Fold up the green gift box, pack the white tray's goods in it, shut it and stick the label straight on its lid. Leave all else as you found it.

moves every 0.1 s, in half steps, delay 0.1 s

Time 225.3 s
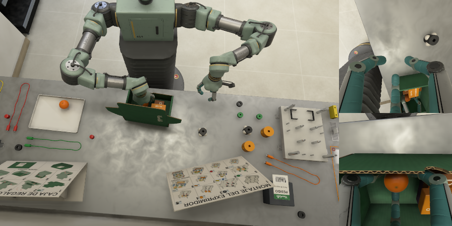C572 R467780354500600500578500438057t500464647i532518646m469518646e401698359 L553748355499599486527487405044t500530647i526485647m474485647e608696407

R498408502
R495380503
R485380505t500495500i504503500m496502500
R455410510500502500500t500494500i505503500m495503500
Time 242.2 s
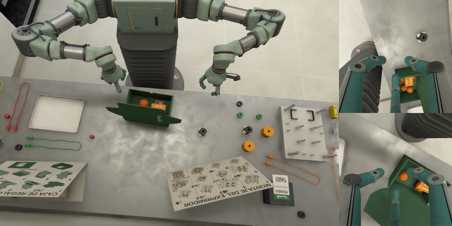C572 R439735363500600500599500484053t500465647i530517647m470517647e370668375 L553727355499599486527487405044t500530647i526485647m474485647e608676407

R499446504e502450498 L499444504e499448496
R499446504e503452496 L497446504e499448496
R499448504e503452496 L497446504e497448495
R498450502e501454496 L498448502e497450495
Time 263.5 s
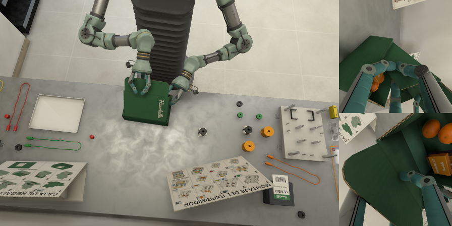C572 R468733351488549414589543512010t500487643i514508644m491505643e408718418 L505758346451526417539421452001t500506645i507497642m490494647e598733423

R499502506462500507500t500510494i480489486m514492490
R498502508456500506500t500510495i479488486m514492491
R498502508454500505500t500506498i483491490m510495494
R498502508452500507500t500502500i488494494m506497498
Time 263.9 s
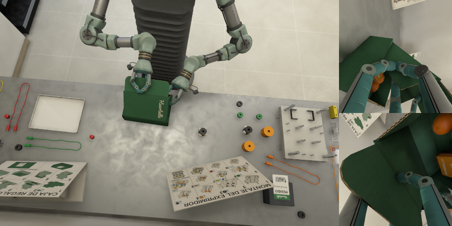C572 R468734352487527405588548502001t500492641i511506644m495502641e407722422 L505758346452526416539421453001t500506645i507497642m490494647e597734423

R498502508452500507500t500499501i493497497m501500500
R499502506452500507500t500495502i498499499m497503502
R499504506454500505500e511514504
R499504504454500505500m498502501
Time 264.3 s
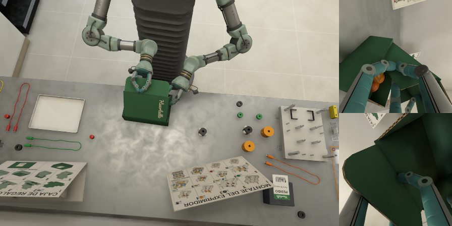C572 R468735353486499401586550487006t500489644i512507644m493503643e408726424 L505758346452526416539421453001t500506645i507497642m490494647e597734423

R499506504456500506500i497498499
R499506504456500508500
R499506504456500508500t500502500i496497499m502500500
R499506504458500506500t500503499i495496498m503499499
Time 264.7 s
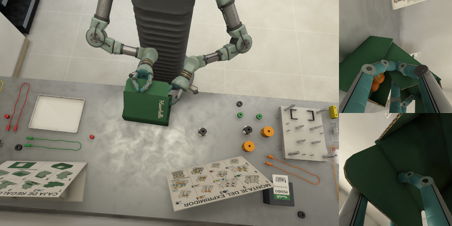C572 R468735353486472405584548474009t500487644i512508644m491504643e412730425 L505758346452526416539421453001t500506645i507497642m490494647e597734423

R501502504471498504500t500503499i493496497m505498498
Rt500504499i492495497m505498498
R500496502494500501500t500504499i491495496m506498498
Rt500504498i490494495m506497497
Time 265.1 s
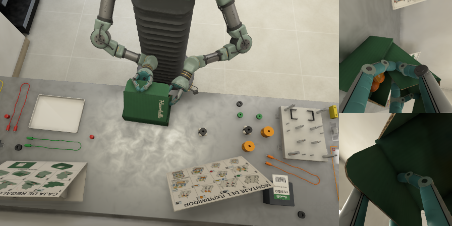C572 R468736354488458410583545467004t500490643i511506645m493503643e414732426 L505758346452526416539421453001t500506645i507497642m490494647e597734423

Rt500502499i492495496m504498498
R498494502500500500500t500501500i493496497m502500499
R500492502515500499500t500498501i496498499m500501501
R500488502529500498500t500494502i501501500m494504502e478476489
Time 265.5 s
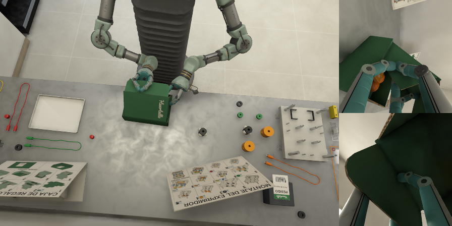C572 R468736354487458410583545467004t500491644i511506645m494503643e414732426 L505758346452526416539421453001t500506645i507497642m490494647e597734423

R499484504540500496500t500492503i504503502m491506504e472470488
R498484502542500494500t500493502i505503502m491506503e474472489
R498486502544500494500t500495501m493505502e479476492
R500488502544500494500t500494500i506503501m493505501e483480493
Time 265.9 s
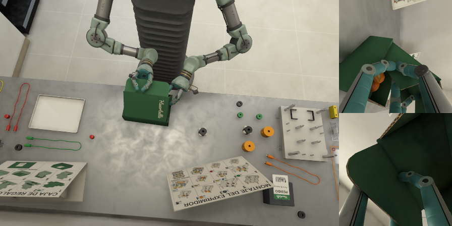C572 R468734354486482403585549479019t500482646i515509646m485508646e409727425 L505758346452526416539421453001t500506645i507497642m490494647e597734423

R501486504544500494500t500492500i508504500m491506500e487482491
R502482509544500494500t500495500i505503500m492506500e491486492
R502478513544500494500i502501500m498502500e495490493
R500476518544500494500t500498500i502501500m499500500e502492492
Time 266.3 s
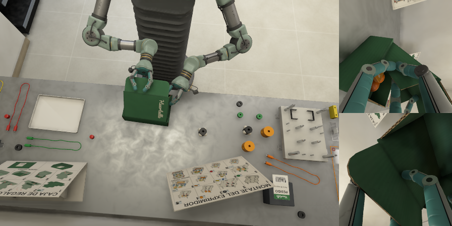C572 R468733354486511402587550493036t500475646i522512647m476514647e407725423 L505758346452526416539421453001t500506645i507497642m490494647e597734423

R502470531540500494500m501499500
R505464548536500495500i501501500
R509456569531500496500
R511452580527500497500e569560522
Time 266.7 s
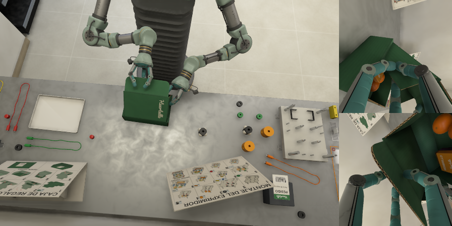C572 R469728360487535407588546505037t500474646i523513647m476514647e411728424 L505758346452526416539421453001t500506645i507497642m490494647e597734423

R508464561e547532507
R504480529506500499500e509486485
R500494508e478452467
Re469438461
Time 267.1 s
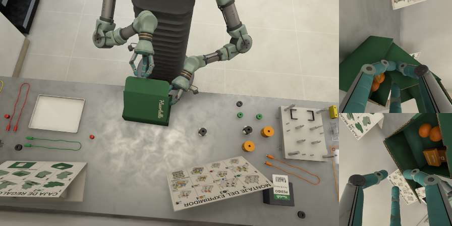C572 R470723370488544411589545510037t500473646i523513647m477514647e416730424 L505758346452526416539421453001t500506645i507497642m490494647e597734423

Re469432459
Re471428460
Re475422460
Re479416461
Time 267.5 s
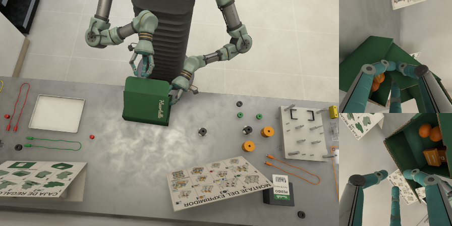C572 R470723370488544411589545510037t500473646i523513647m477514647e411718417 L505758346452526416539421453001t500506645i507497642m490494647e597734423

Re483412462
Re487404461
Re493400462
R499494504502498500500t500496500i504502500m497502500e498398467
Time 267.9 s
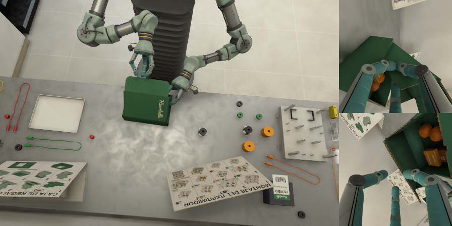C572 R470723369488544411589545510037t500473646i523513647m477514647e409702410 L505758346452526416539421453001t500506645i507497642m490494647e597734423

R503482507509492508500t500487500i511506500m489506500e499404473
R507466507517484516500t500481500i517510500m484509500e495416483
R511458504522478521500
R511456496524474523500
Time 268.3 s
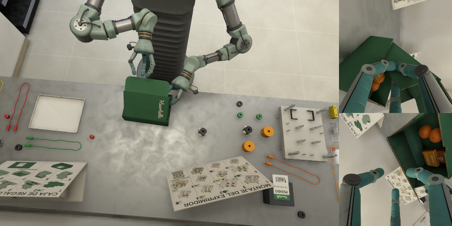C572 R471720370490549413585549518066t500458647i535520647m465520647e408686406 L505758346452526416539421453001t500506645i507497642m490494647e597734423

R510458490524472525500i503502500
R509460487523472527500
R509470485523472527500
R507480483523472527500
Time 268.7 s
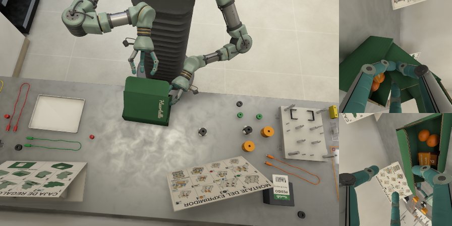C572 R473713368496561421571558540076t500454646i540523647m461523647e406676406 L505758346452526416539421453001t500506645i507497642m490494647e597734423

R506494479523472527500
R505502476523472527500
R505508476524472525500e504512499
R505510476524472525500e507516497
